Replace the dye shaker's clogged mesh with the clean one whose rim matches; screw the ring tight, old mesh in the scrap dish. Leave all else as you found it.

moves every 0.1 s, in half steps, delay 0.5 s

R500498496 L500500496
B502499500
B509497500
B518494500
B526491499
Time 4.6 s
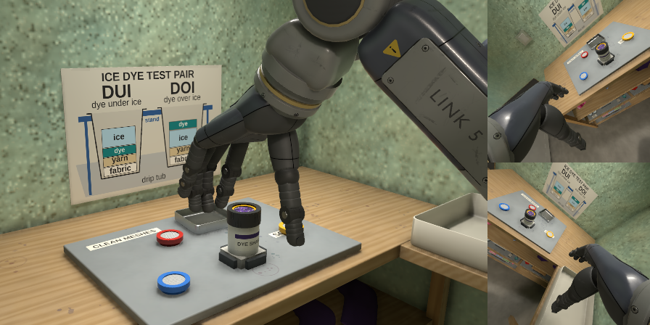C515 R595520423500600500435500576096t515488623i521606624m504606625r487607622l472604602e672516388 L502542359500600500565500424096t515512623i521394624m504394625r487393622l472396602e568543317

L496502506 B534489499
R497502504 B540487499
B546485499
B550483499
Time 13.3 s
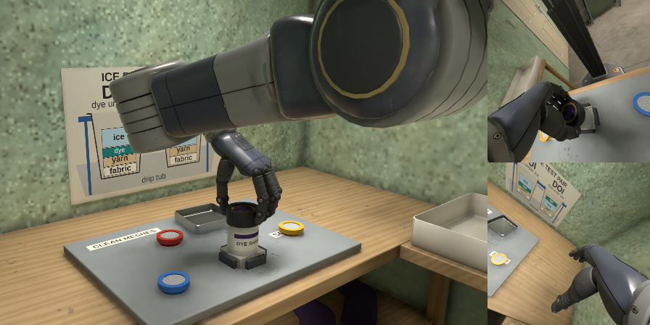C515 R567520495500600500436500577096t515488623i521606624m504606625r487607622l472604602e644516460 L500572440500600500414500550053t515489625i521420626m504421626r488424622l473420609e475518382

hold
hold
hold
hold
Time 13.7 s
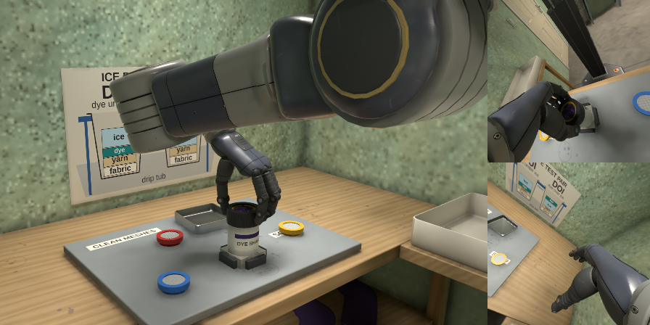C515 R567520495500600500436500577096t515488623i521606624m504606625r487607622l472604602e644516460 L500572440500600500414500550052t515485624i521418626m504418625r488423622l473420609e475518382

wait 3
L500500496500490500500
L500500496500480500500
L500500496500470500500i499519497m501510498
L500500496500460500500
L499500498500446500500e470518453
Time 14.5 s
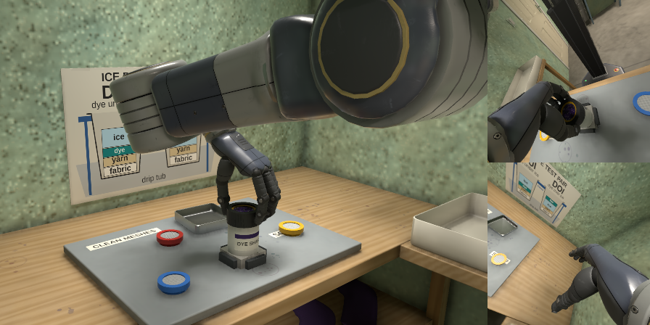C515 R567520495500600500436500577096t515488623i521606624m504606625r487607622l472604602e644516460 L500572440500600500414500550051t515485624i522419625m504419625r488426622l473424609e475518382

L499500498500430500500
L498500496502410499500e458532416
L498500496503396501500
L500500496500394500500
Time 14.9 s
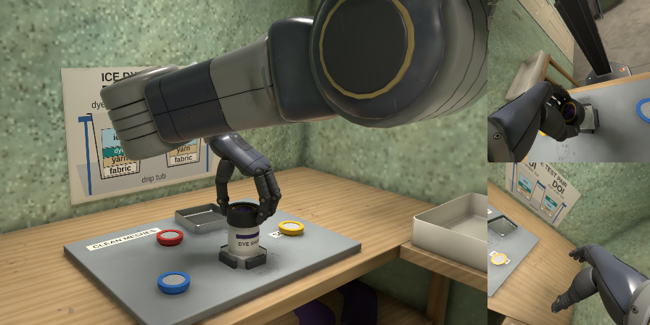C515 R567520495500600500436500577096t515488623i521606624m504606625r487607622l472604602e644516460 L500572440500600499406500534051t514486624i522419625m504419625r488426622l473424609e471521376

L500500496500398500500e479520423
L500500496500404500500t504470493e490518440
L499500498500408500500
L499500498500410500500
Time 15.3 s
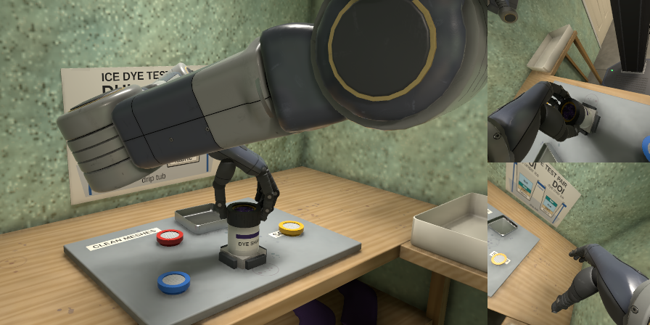C515 R567520495500600500436500577096t515488623i521606624m504606625r487607622l472604602e644517460 L500572440500600500403500476051t515485624i522419625m504419625r488426622l473424609e463528359

L500500496500412500500
L501500497500412500500
L499500498500406500500
L499500498500398500500
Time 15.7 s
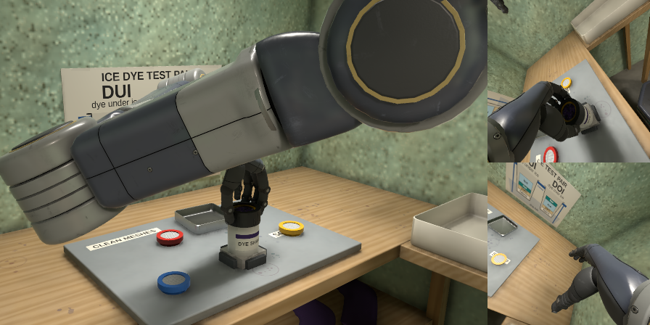C515 R567520495500600500436500577096t515488623i521606624m504606625r487607622l472604602e644516460 L500572440500600500445500417051t515485624i522419625m504419625r488426622l473424609e460532346

L499500498498392501500e542520580
L500500500498388501500
L500500500499394503500
L499500498501410502500e555502573
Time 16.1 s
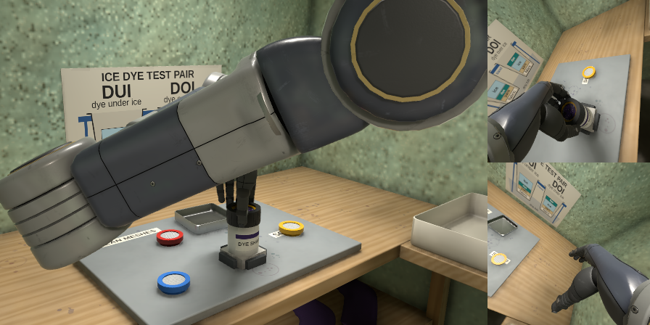C515 R567520495500600500436500577096t515488623i521606624m504606625r487607622l472604602e644516460 L501572440500600500508500400051t516485624i522419625m504419625r488426622l473424609e463537348

L499502498500422500500e538484563
L499502498499426498500e506424571
L499502498497422499500e492372578
L496500497498414501500e508368574
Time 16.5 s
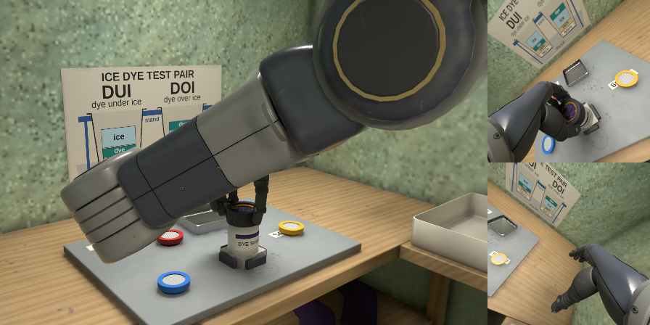C515 R567520495500600500436500577096t515488623i521606624m504606625r487607622l472604602e644516460 L501571440501600500578500437051t516485624i522419625m504419625r488426622l473424609e475541366

L496500497500404500500e530394563
L496500497500394500500e541418551
R498498496 L496500497500402500500e542442539
L496500497500424500500e533466526
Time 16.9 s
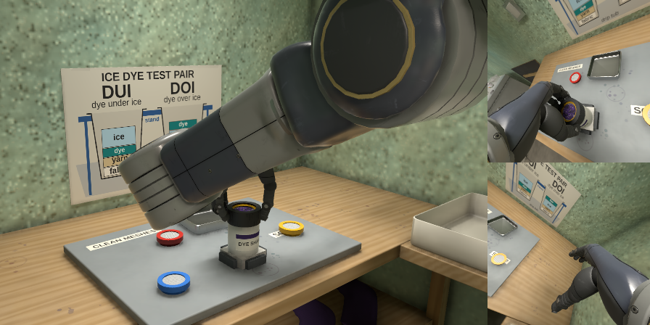C515 R567520495500600500436500577096t515488623i521606624m504606625r487607622l472604602e644516460 L501572440500600500600500492051t516485624i522419625m504419625r488426622l473424609e478526381

L498500496501454497500
L498500496501482497500
L500500496499496498500e507496505
hold
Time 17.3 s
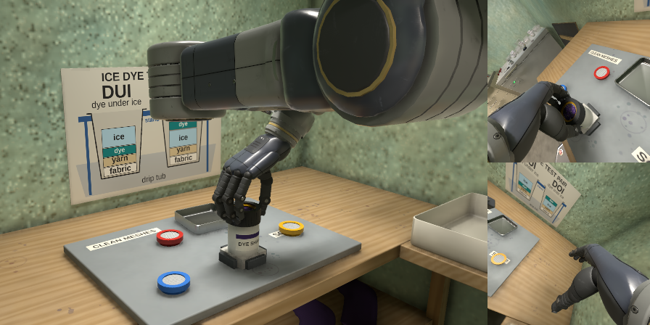C515 R568520496500600500436500577096t515488623i521606624m504606625r487607622l472604602e644516460 L501571440499600500580501561051t516486624i522419625m504419625r488426622l473424609e485508392

hold
hold
Lt502472494
Lt501486498i499509499m500505499
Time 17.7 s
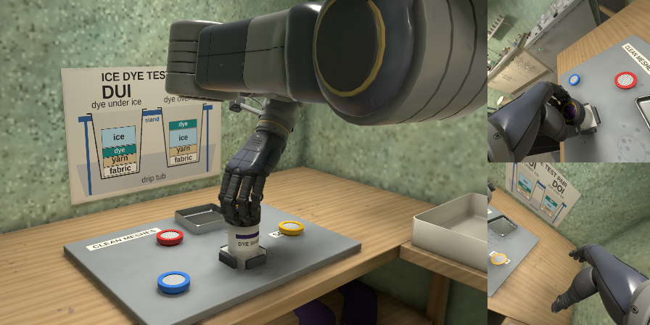C515 R567520496500600500436500577096t515488623i521606624m504606625r487607622l472604602e644516460 L501571440500600500559500581051t516486624i522419625m504419625r488426622l473424609e487506394

L500498496500502500500t500501500i500499500m500499500e504488504
L500498496500508500500t500501500i500498500m500498500r500498500l500498500e501488502
L501498497500516500500t500502500i500497500m500497500r500496500l500496500
L501498497500538500500t500503500i500496500m500496500r500495500l500495500
L498498496500564500500t500509500i500492500m500493500r500488500l500488500
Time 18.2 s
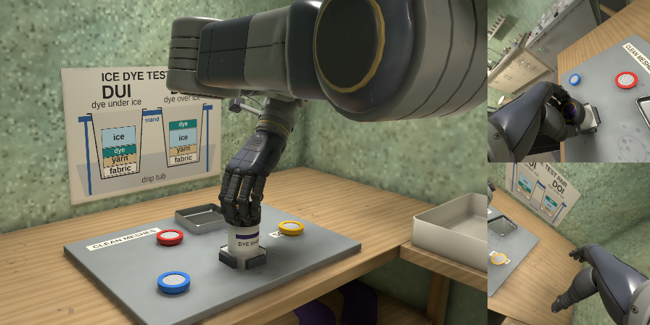C515 R567520496500600500436500577096t515488623i521606624m504606625r487607622l472604602e644516460 L501571440500600500559500581052t516486624i522419625m504419625r488426622l473424609e488505394

L500500496502586499500t500507500i500495500m500495500l501492500e469472482
L500500496502600499500t499504500i500499500m500498500l500492499
L500498496500604500500l500498500e459460467
L498498496500606500500l500499500
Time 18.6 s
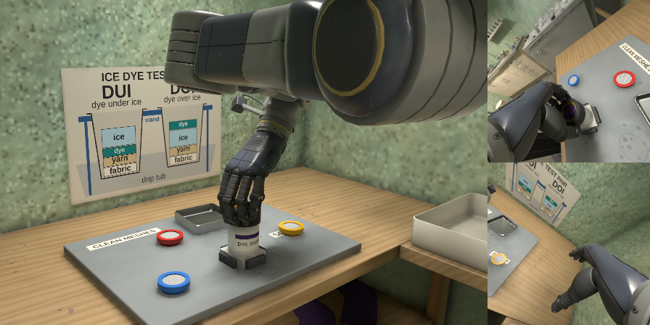C515 R567520496500600500436500577096t515488623i521606624m504606625r487607622l472604602e644516460 L501571440500600500567500574057t516488624i522416625m504417625r488423622l473422609e486503393

L500498496500606500500t500499500l500499500e449462447
L500500496500606500500e445460436
L500500496500606500500
L500498496502606499500e449474420
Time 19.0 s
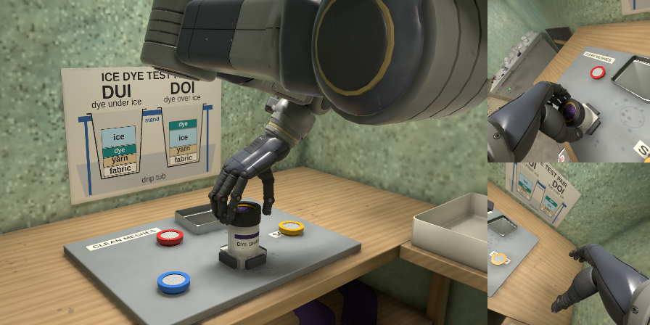C515 R567520495500600500436500577096t515488623i521606624m504606625r487607622l472604602e644516460 L501571440500600500599500516069t515495624i522411625m504412625r487412622l473411609e478496387

L501498497501604497500
L499498498499600498500e470468432
L499498498502578499500
L498496501502552499500
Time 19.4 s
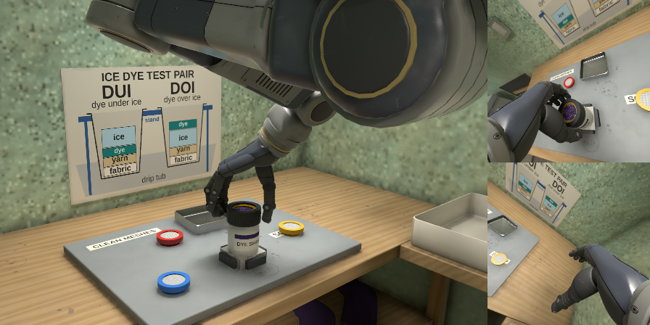C515 R567521496500600500436500577096t515488623i521606624m504606625r487607622l472604602e644517460 L500572440500600500580500440068t515495624i522412625m504412625r487412622l472409609e466488374

L498498501501542497500e505472493
L499500498499540498500
L497498499500538500500
L497498499503540501500e481534480
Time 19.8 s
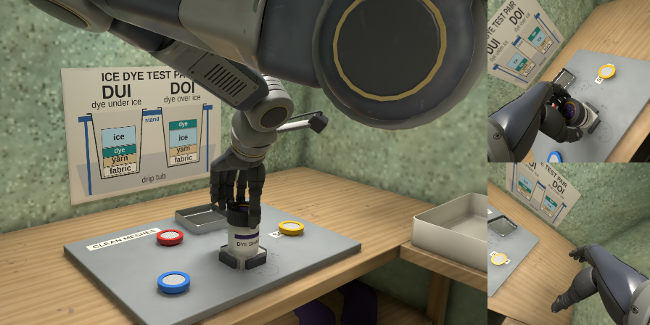C515 R567520495500600500436500577096t515488623i521606624m504606625r487607622l472604602e644517460 L501572439499600499516499401068t515494624i522412625m504412625r488412622l472409609e460482360

L499498498502542499500e464580464
L501500497500544500500e465604462
L501500497500546500500e477606471
L501498497500546500500
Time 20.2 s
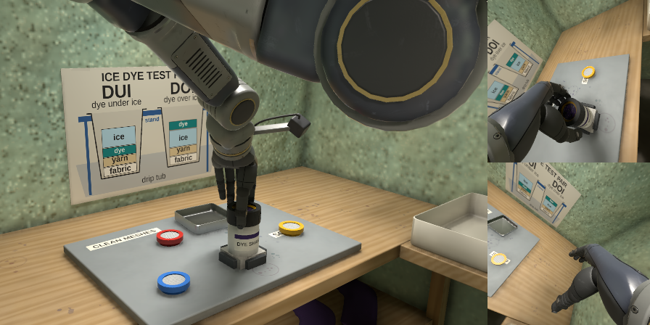C515 R567520496500600500436500577096t515488623i521606624m504606625r487607622l472604602e644517460 L501572439500600499483499401068t515494624i522412625m504412625r488412622l472409609e461476359

L501498497500558500500
L501500497501574502500
L501500497502586499500e522550549
L499500498500596500500
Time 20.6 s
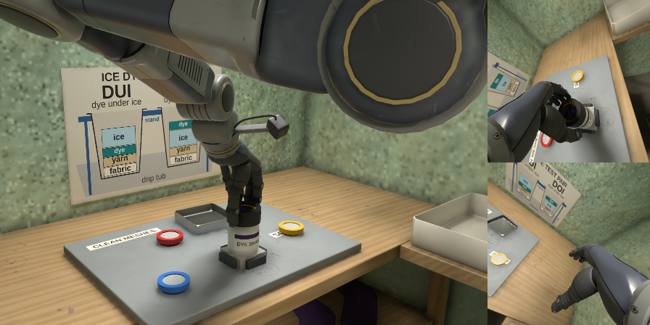C515 R567521495500600500436500577096t515488623i521606624m504606625r487607622l472604602e644517460 L500571440500600500453500412068t515494624i522412625m504412625r488412622l472409609e454496351

L499500498501604502500
L502500499501608502500e558500603
L502498499500602500500
L501498497500582500500
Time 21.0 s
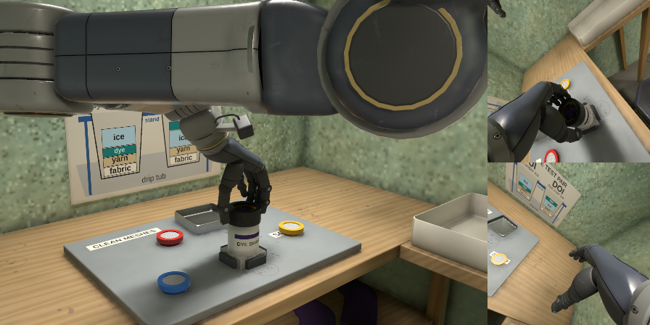C515 R567520495500600500436500577096t515488623i521606624m504606625r487607622l472604602e644517460 L500571440500600500418500443067t515494624i522412625m504412625r488412622l472409609e456509356

L500498496501558502500e546488555
L498498496499530503500
hold
L498500496501500502500
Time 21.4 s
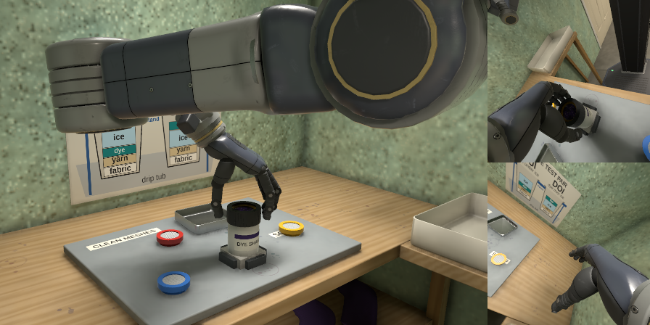C515 R567521496500600500436500577096t515488623i521606624m504606625r487607622l472604602e644517460 L500571440501600500401501517067t515494624i522412625m504412625r488412622l472409609e468511376

hold
hold
L501500497500498500500t500494500i499506500m500506500r500506500l500506501
L500500496500496500500t500499500i499501500m500501500r500505500
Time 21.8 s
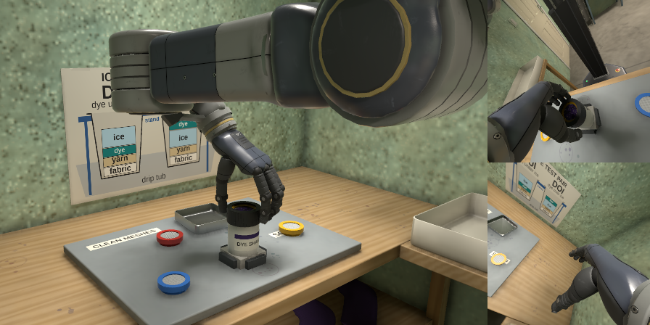C515 R567520496500600500436500577096t515488623i521606624m504606625r487607622l472604602e644516460 L500571440501600499414501551067t515494624i522412625m504412625r487412622l472409609e474509383

L500500496500492500500t500491500i500504500m500502500r500505500l500506500
L498498496500484500500t500497500i500503500m500503500r500503500l500501499
L498498496500460500500t500496500i500505500m500505500r500505500l500503500
L500498496500436500500t500496500i500505500m500505500l500504500e455506446
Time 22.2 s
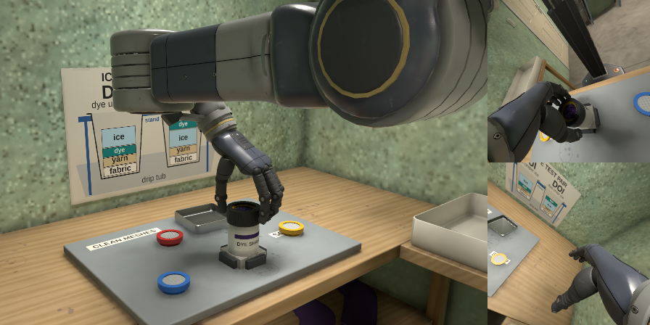C515 R567520496500600500436500577096t515488623i521606624m504606625r487607622l472604602e644516460 L500571440500600500414500550067t515494624i522412625m504412625r487412622l472409609e474509383

L500498496503414501500t500501500i500499500m500505500
L498498496503400501500t501492500i500504500m500502500r500502500l500503500e442504406
L498498496502394499500t502480497i499510499m500504499
L500500496500394500500t503469493i499516498m500507498e460478415
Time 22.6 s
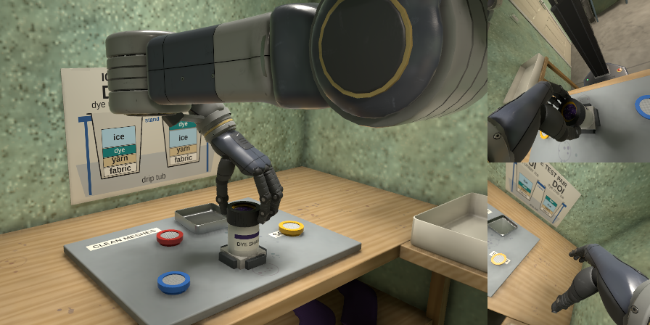C515 R567520496500600500436500577096t515488623i521606624m504606625r487607622l472604602e644517460 L500572440500600499409500541057t515488625i521417625m504416625r488418622l473416609e470510379

L503498496502406499500i499516498m500509498e471454438
L501498497502420499500t503471493i500519497m500512498r500503500l500503500e484430468
L501498497500428500500t503473494
L502498499500438500500t503475495i499518498m500511498l500502500
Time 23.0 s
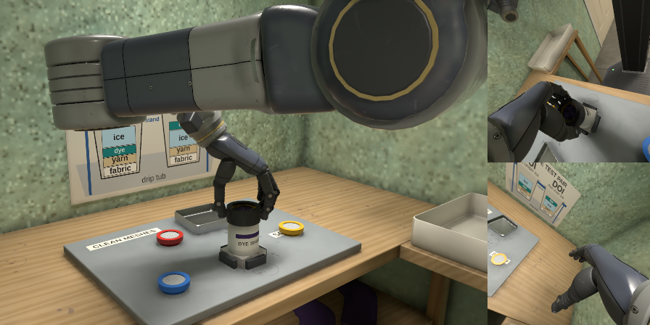C515 R567520495500600500436500577096t515488623i521606624m504606625r487607622l472604602e644516460 L500571440499600500403499475054t514487625i521418626m504419626r488422622l473421609e458511360

L502498499502446499500t503477495i499515498m500510498
L501498497501450497500t502480496i499513498m500508498e518440522
L501500497499452498500t502483497i500512499m500508499e510478515
L503500496500446500500t501484498i500511499m500507499e496528504
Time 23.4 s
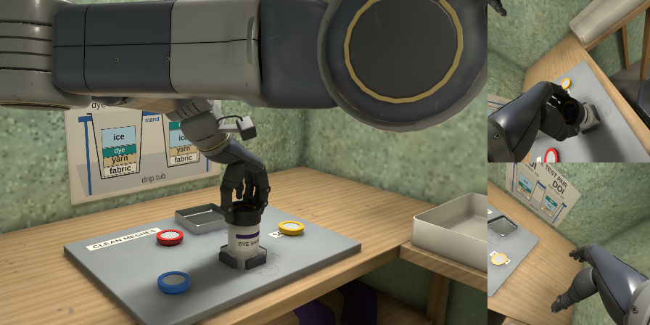C515 R567520495500600500436500577096t515488623i521606624m504606625r487607622l472604602e644517460 L500571440499600500440499420051t515484624i521418625m504418625r488424622l472422609e454496352

L501500497500434500500t501484498i499512499
L499498498502426499500t502483498
L499498498500414500500t502482497e519534551
L500498500500400500500
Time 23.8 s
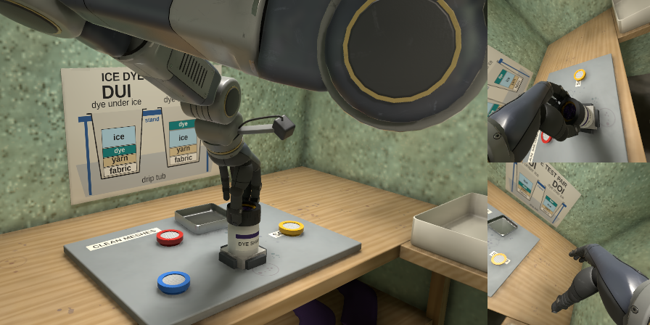C515 R567520495500600500436500577096t515488623i521606624m504606625r487607622l472604602e644517460 L500571439500600500475500403052t515485624i521418625m504419625r488425622l472424609e457484355

L500498500500394500500e545530585
L500498500501392502500t502480497i500513499m501507499
L499498498499392503500e559530582
L499498498498392501500e564532575
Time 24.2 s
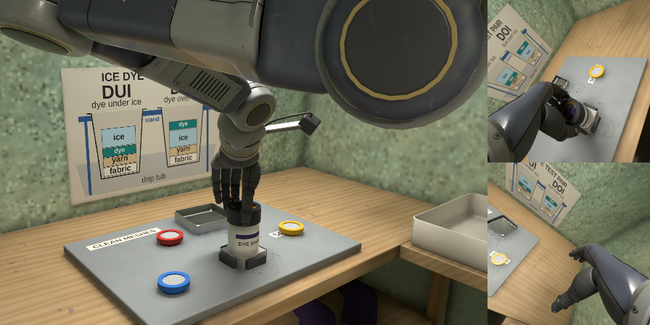C515 R567520495500600500436500577096t515488623i521606624m504606625r487607622l472604602e644517460 L501571439500600500525500403052t515486624i521418625m504419625r488425622l472424609e458493360

L499500498500392500500e564528564
Re498498501 L500502496500392500500e565496559
Re496500502 L500500496498392501500e568464555
Re496500502 L498498496498392501500e566456547
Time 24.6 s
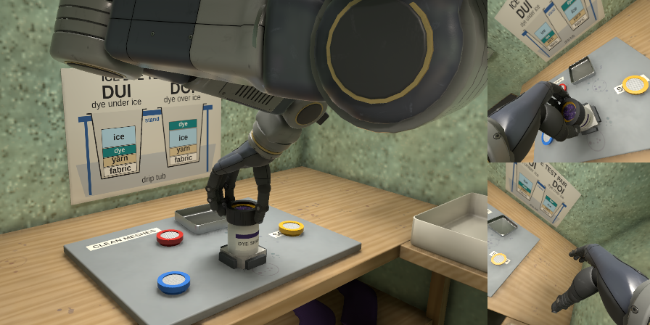C515 R567520496500600500436500577096t515488623i521606624m504606625r487607622l472604602e644517460 L501571440500600501586500450052t515486624i521419625m504419625r488425622l472424609e469500378

L499498498500408500500e552472532
L499498498500430500500
L498498496500458500500e515508508
L498498496500484500500
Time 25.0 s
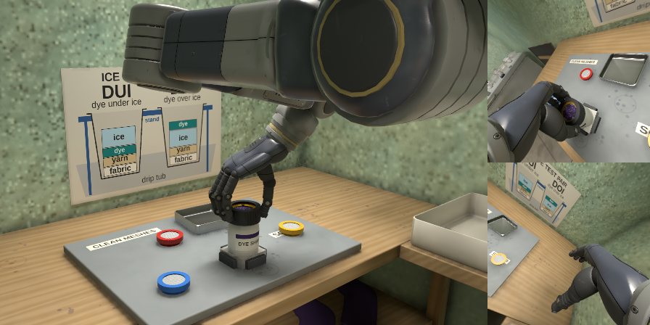C515 R567520496500600500436500577096t515488623i521606624m504606625r487607622l472604602e644516460 L501571440500600500596500528052t515486624i521419626m504419626r488425622l472424609e482499391

hold
hold
L500498496t503482498i499511499m500506499
L500498496500502500500t501492499i500505499m500503499
